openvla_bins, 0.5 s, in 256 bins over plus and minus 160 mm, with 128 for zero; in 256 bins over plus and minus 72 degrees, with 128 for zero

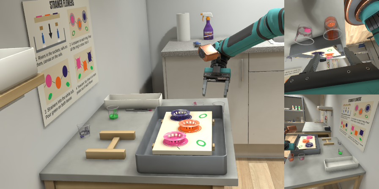R 308 -4 1466, -23 85 -48, 94 6 -34, 78. Camera 550, -8 -95 -29

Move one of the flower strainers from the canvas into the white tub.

60 145 81 174 95 115 200
